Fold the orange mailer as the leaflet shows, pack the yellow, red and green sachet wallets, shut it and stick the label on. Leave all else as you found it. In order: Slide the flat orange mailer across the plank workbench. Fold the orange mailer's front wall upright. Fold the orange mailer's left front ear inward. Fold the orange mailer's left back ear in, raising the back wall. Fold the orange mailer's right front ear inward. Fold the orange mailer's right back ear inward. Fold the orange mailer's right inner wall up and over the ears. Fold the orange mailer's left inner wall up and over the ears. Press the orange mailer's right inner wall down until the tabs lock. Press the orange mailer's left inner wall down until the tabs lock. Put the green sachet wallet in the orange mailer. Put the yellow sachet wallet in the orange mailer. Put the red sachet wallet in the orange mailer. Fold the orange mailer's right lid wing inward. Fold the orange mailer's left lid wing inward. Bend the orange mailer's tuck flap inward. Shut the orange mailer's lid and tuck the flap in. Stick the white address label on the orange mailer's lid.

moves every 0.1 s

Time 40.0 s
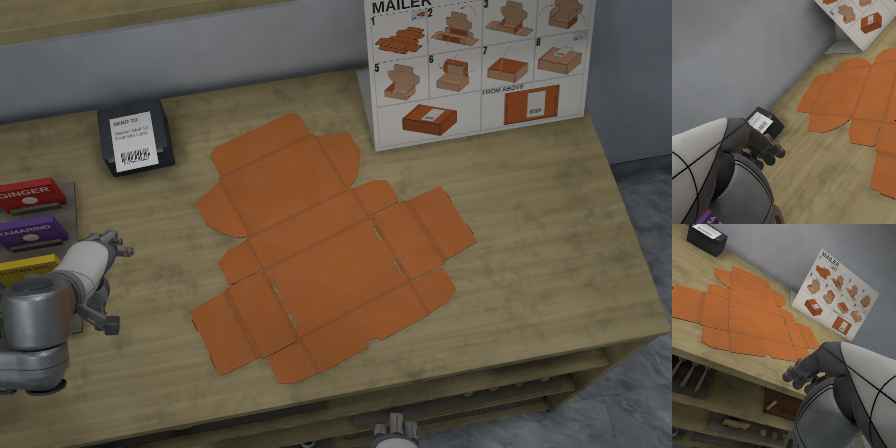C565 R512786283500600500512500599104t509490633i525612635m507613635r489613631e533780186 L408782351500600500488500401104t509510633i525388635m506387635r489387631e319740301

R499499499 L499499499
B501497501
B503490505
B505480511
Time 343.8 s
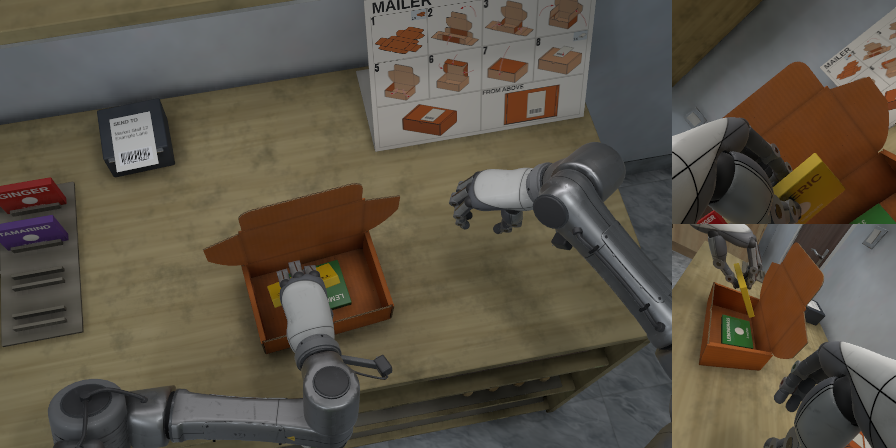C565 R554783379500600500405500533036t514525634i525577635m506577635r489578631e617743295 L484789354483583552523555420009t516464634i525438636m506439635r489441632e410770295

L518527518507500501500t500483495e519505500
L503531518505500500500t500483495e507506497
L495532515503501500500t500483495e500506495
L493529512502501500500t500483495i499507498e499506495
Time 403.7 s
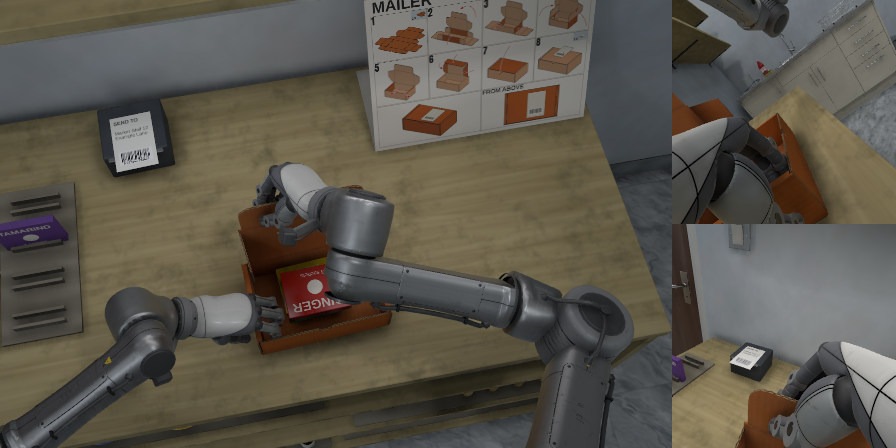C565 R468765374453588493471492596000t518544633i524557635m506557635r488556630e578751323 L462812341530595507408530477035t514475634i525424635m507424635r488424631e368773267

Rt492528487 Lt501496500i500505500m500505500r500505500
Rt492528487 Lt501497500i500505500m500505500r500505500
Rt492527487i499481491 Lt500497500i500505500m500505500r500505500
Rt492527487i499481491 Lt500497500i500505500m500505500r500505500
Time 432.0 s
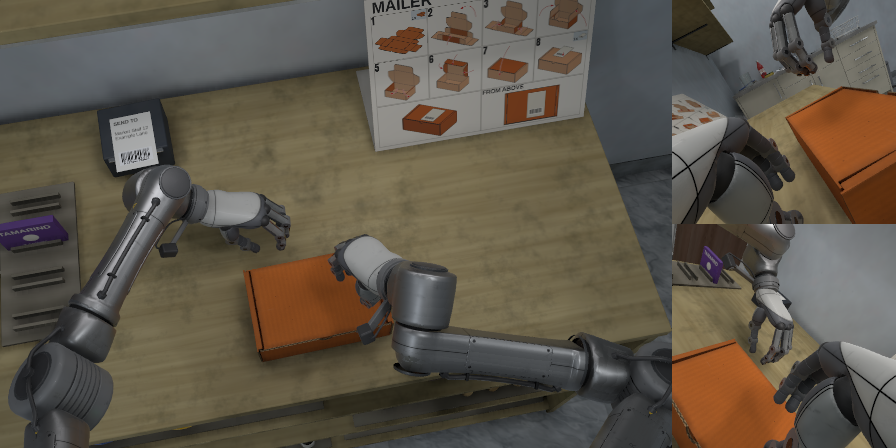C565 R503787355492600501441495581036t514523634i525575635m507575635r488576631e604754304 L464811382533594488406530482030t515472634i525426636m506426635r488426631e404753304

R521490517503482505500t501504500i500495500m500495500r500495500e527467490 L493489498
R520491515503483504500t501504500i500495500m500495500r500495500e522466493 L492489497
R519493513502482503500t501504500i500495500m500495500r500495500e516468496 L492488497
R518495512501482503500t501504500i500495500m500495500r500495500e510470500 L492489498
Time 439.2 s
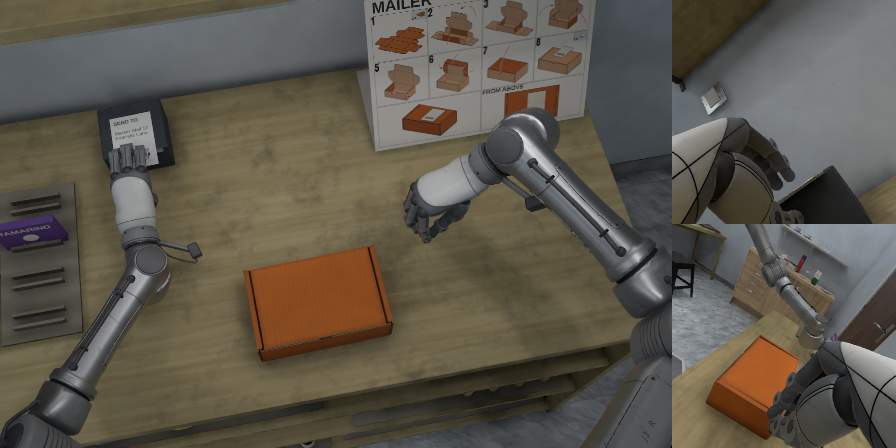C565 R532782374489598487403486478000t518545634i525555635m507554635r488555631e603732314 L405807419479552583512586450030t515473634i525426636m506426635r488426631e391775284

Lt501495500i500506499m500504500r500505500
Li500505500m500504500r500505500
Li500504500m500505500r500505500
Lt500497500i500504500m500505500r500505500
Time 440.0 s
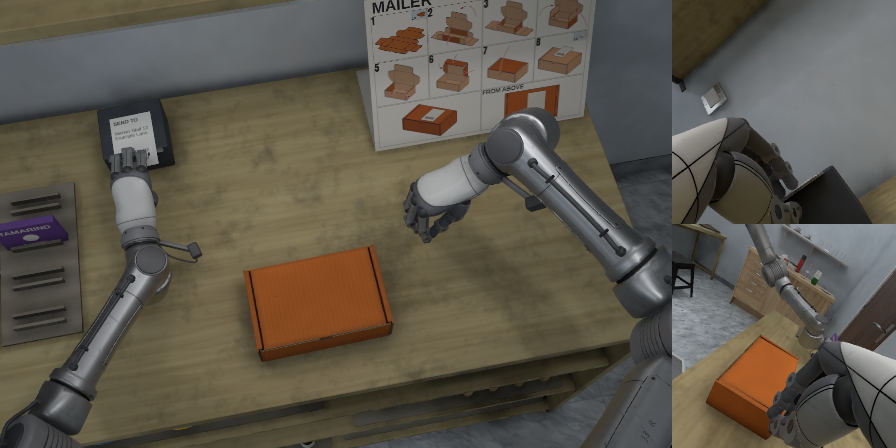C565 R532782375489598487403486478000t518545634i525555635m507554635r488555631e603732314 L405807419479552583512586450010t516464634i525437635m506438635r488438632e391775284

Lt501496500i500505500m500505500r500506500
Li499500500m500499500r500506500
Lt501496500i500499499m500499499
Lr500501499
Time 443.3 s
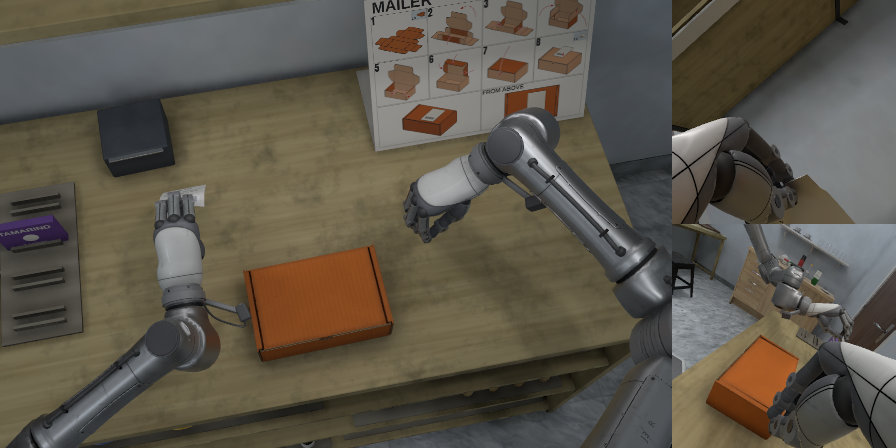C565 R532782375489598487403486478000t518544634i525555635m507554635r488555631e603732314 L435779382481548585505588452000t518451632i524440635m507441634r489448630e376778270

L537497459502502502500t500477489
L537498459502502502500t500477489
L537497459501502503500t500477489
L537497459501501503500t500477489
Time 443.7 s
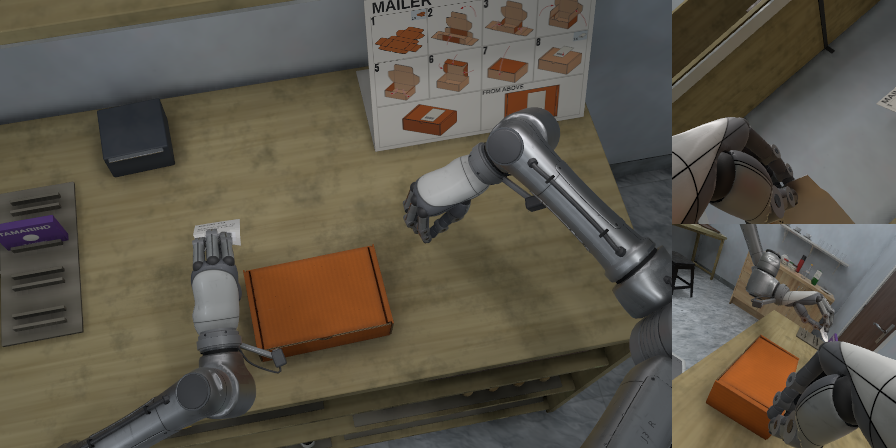C565 R532782375489598487403486478000t518544634i525555635m507554635r488555631e603732314 L451778365481546587500588453000t518451632i524441635m507441634r489448630e381785265

L536497459502501502500t500477489
L537498460502502502500t500477489
L539498465501502502500t500477489
L540500473t500478489
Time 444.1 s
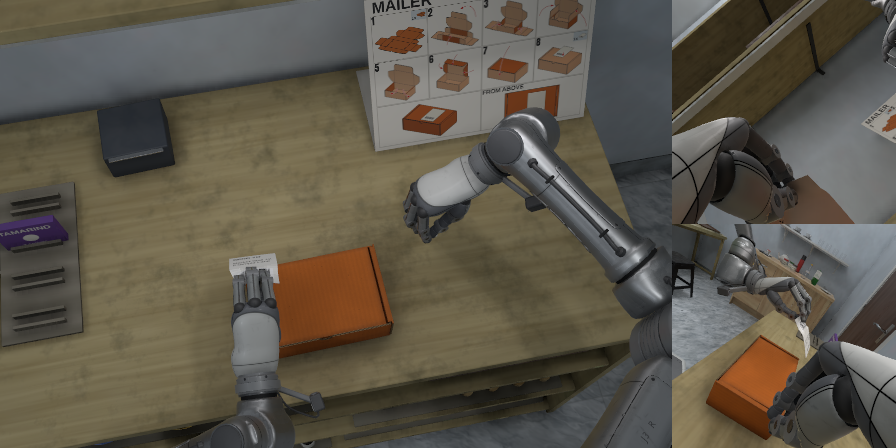C565 R532782374489598487403486478000t518544634i525555635m507554635r488555631e603732315 L467777350482544588496589455000t518451632i524441635m507441634r489448630e391792261

L539503487501501501500t500478489
L537505499t499478489
L535505506t499478489
L534506509t499478489
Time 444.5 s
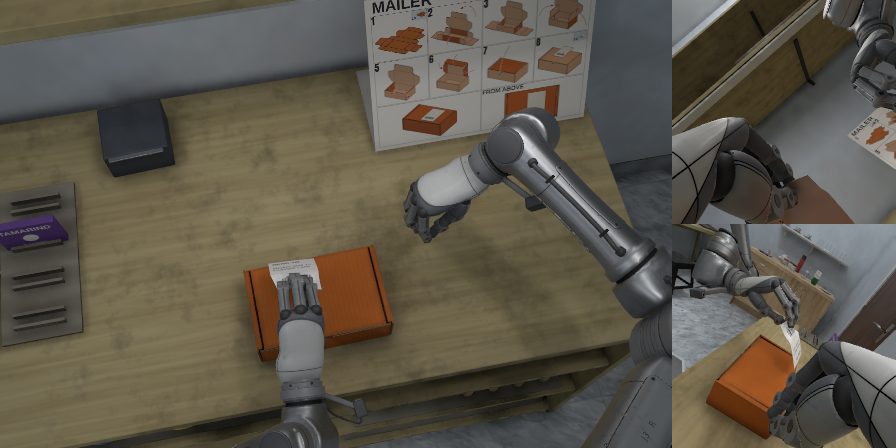C565 R532782375489598487403486478000t518544634i525555635m507554635r488555631e603732315 L483780351482543588495589455000t518451632i524441635m507441634r489448630e405796264

L533506511t499478489e531498514
L530505510t499478489m499510495e529496514
L519503506t499478489
Lt499478489
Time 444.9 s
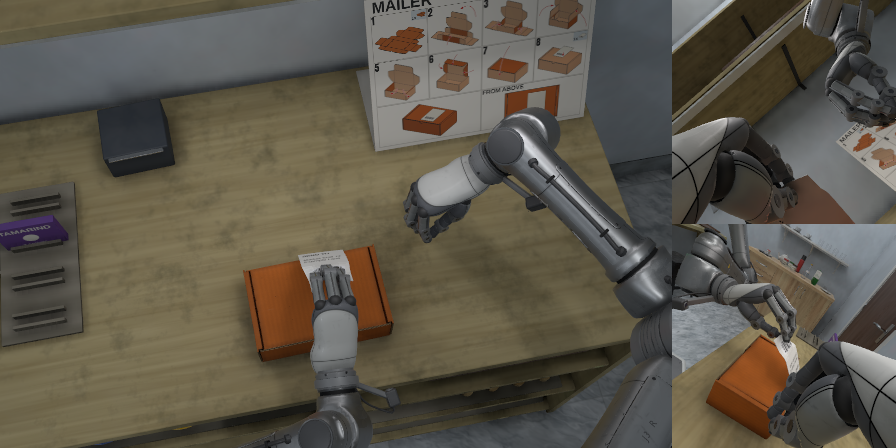C565 R532782375489598487403486478000t518544634i525555635m507554635r488555631e603732315 L493782354482543588495589455000t518451632i524441635m506441634r489448630e416795268

Lt499478490
Lt498478490
Lt498478490
L500499499t498478489
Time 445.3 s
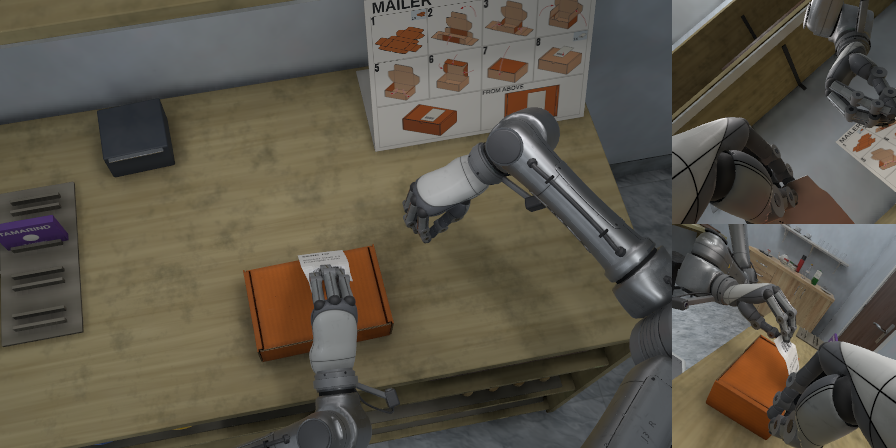C565 R532782375489598487403486478000t518544634i525555635m507554635r488555631e603732315 L493782354482543588495589455000t518451633i524441635m506441634r489448630e416795268

Lt498478489
L500500500t498478489
Lt498478489
L499499499t498479489
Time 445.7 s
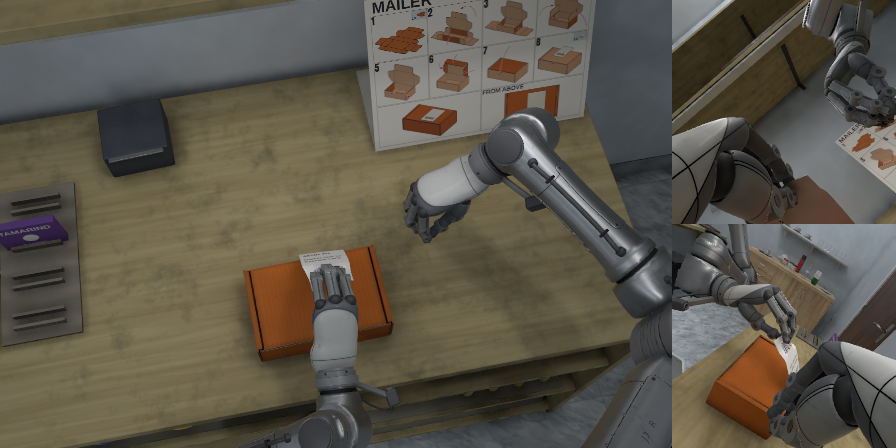C565 R532782375489598487403486478000t518544634i525555635m507554635r488555631e603732315 L493782355482543588495589455000t518451633i524441635m506441634r489448630e416795268

Lt497479489m500510494
Lt497479490
R490503496 L499503497500498498500t497478490
R473510491e492506505 L499511494501496495500t497478490m500509495
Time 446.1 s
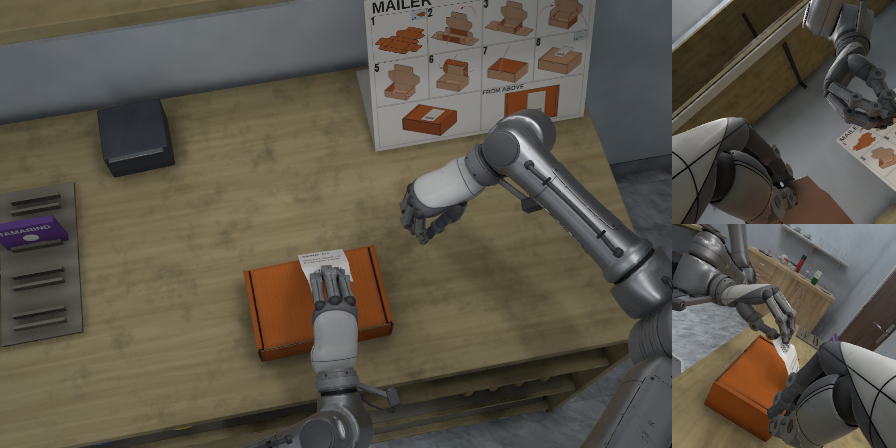C565 R531782374489598487403486478000t518544634i525555635m507554635r488555631e603732315 L493783354482544588497589455000t518452632i524441635m506441634r489448630e417796268

R459516487 L499516493502495495500t497478490
R454517486 L499515495501497497500t497478490
R455517486500501500500 L499512495t497479490
R455517486 L500510494t497479490
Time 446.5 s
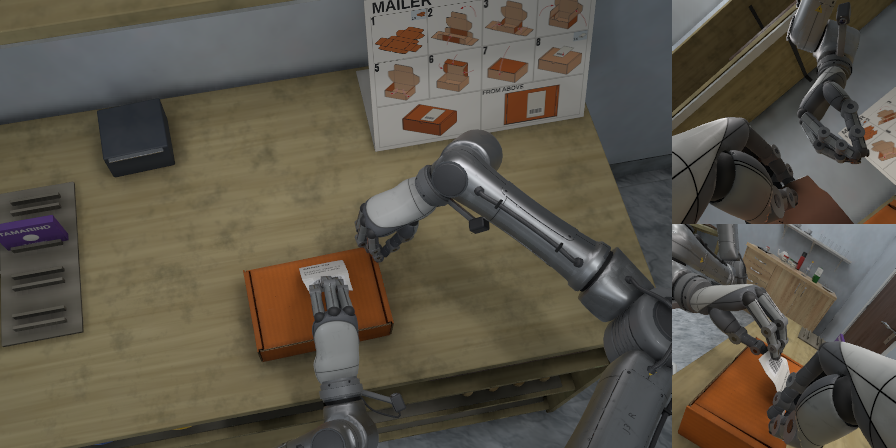C565 R511790369489598486403486479000t518544634i525555635m507554635r488555631e597738318 L493790352480543588503590456000t518452633i524441635m507441634r489448630e420798264

R457517486 L501509492500499500500t497479490
R461516487e481513508 L502509491t497479490
R466516489e482511507 L502510491t496479490
R471515492 L501510492t496479490
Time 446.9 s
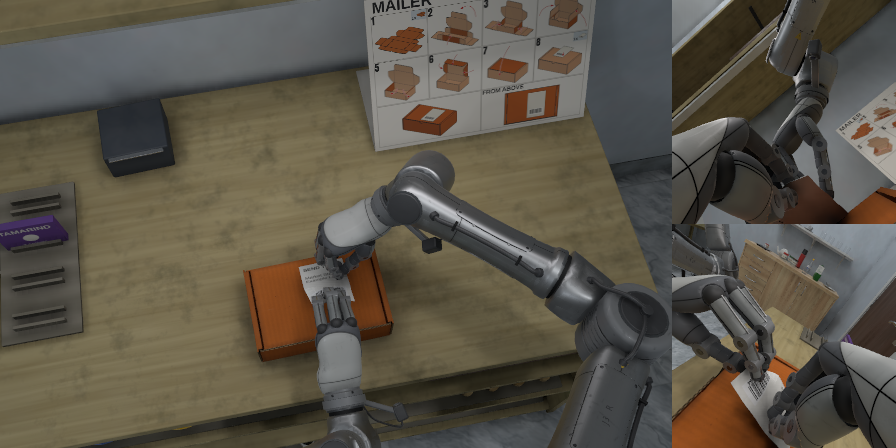C565 R495798364489598486403486479000t518544634i525555635m507554635r488555631e589743321 L494794349480543588503590456000t518452633i524441635m507441634r489448630e421800261

R480511494 L500511493t496479490
R491505497 L500511493t496479490
R498500498 L501511493t496479490
L501511494t496479490
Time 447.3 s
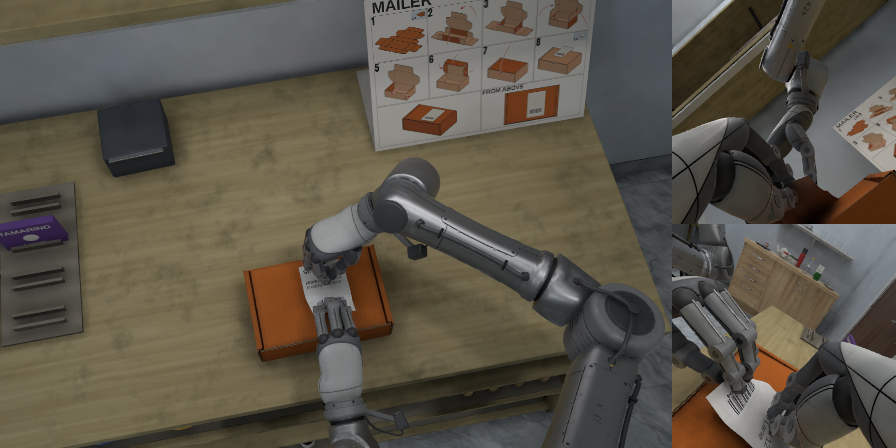C565 R492800363489598486403486479000t518544634i525555635m507554635r488555631e586746322 L494798347480543588503590456000t518452633i524441635m507441634r489448630e421801258

L500509496t496479490
Lt496479490
Lt496479490
Lt496479490
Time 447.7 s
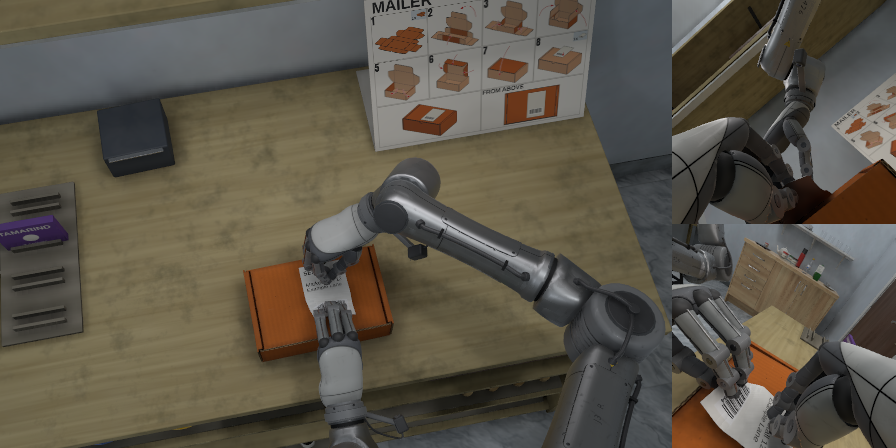C565 R492800363489598486403486479000t518544634i525555635m507554635r488555631e586746322 L494801346479543588503590456000t518452633i524441635m507441634r489448630e421802257

Lt496479490
R499502499 Lt496479490
R499508499 Lt496479490
R499512499 Lt495479490
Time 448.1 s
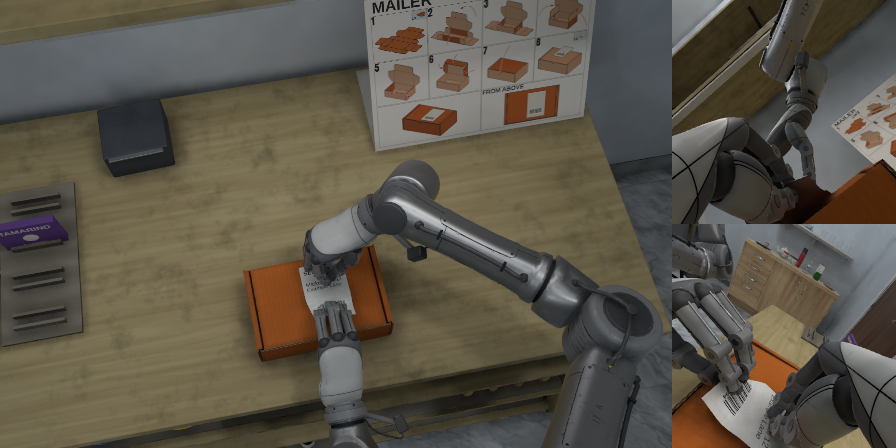C565 R492802363489598486403486479000t518544634i525555635m507554635r488555631e586747322 L494801346479543588503590456000t518452633i524441635m507441634r489448630e421802257

R500512499 Lt495480490
R500508499 Lt495480490
Rt500508498i499494498m500499500 Lt495479490
Rt502520492i497488495m499495498 Lt495479490m499510495r500501500
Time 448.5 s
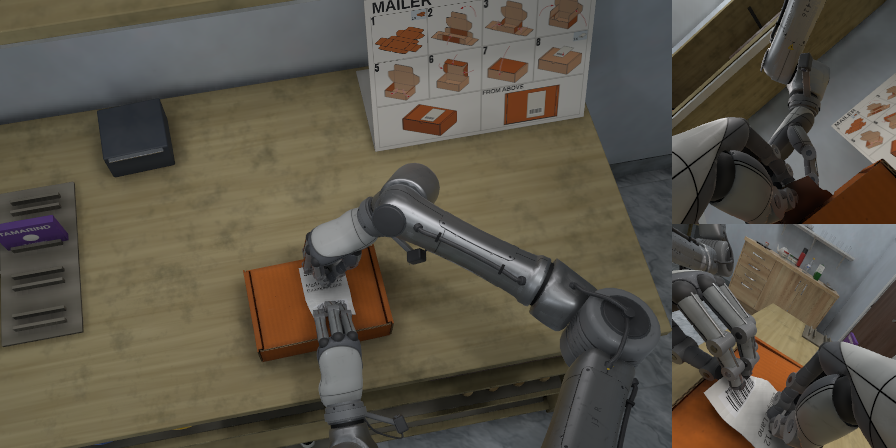C565 R491804363488598487403486479000t518545634i525555635m507554634r488555631e585748321 L494801346479543588503590456000t518452632i524441635m507441634r489448630e421802257

Rt504530485i495481491m499492496 Lt495479490
Rt503529484 Lt495479491
Rt503528485 Lt495479491i497517492r500499500
Rt503527486 Lt495479490
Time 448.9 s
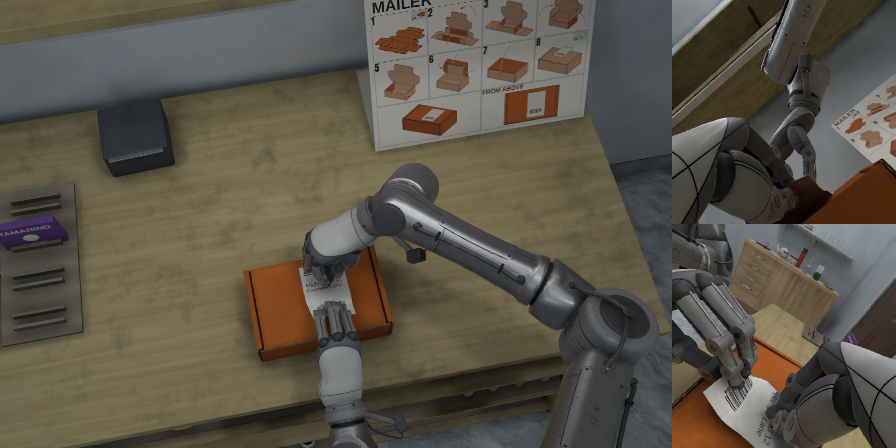C565 R491804364488598487403485479000t518549632i526555636m506552633r488555631e585748321 L494801346479543588503590456000t518452633i523441635m507442634r489448630e421802257

Rt503526486 Lt497489495i499509496m499505497
Rt503526486 Lt500500499i501500500m500500499r500501500
Rt503526486 Lt500501500i501499500m500499500r500501500
Rt503526486 Lr500499500
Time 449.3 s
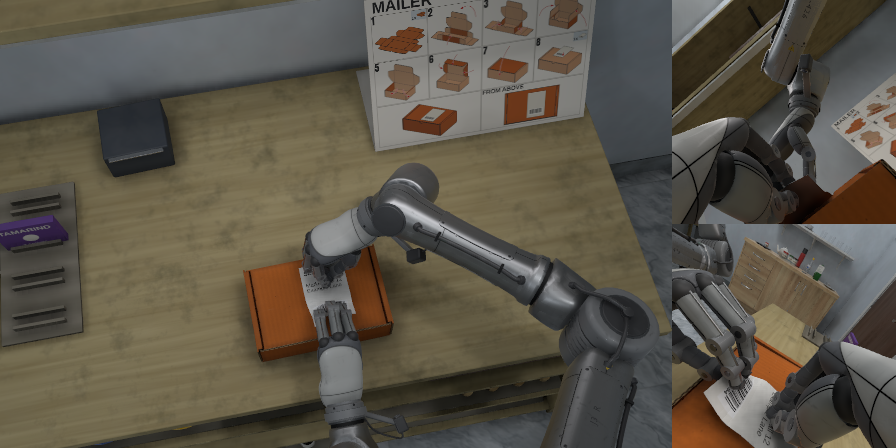C565 R491804364488598487403485479000t518549632i526555635m506552633r488555631e585748321 L494801346480543588503590456000t518454633i524440635m507441634r489448630e422802257

Rt502520491i495486494m499495499 Li500499500m500499500
Rt502510495i497491496m500498500 Lt500500499i500498500m500498500r500498500
Rt500502498i499495498m500501501 Lt500502499i500496500m500496500r500496500
Rt499497500i500498500m500502502 Lt500503499i500497500m500497500r500497500
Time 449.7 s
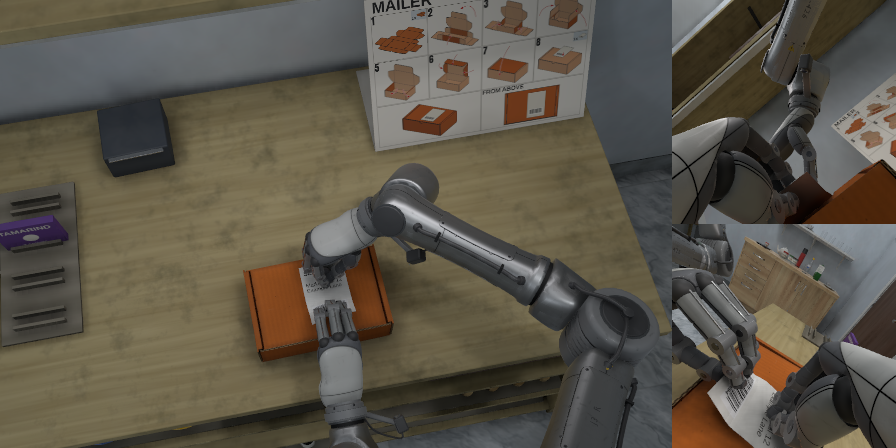C565 R491804363488598487403485479000t518546632i526555636m506552633r488555631e585748321 L494801346480543588503590456003t518456633i524437635m507438634r489444630e422802257

Li500499500
Rt500499500i500499500 Lt500501500i500501500
Rt502511495i498493496m500499500
Rt505523489i497486493m500495498
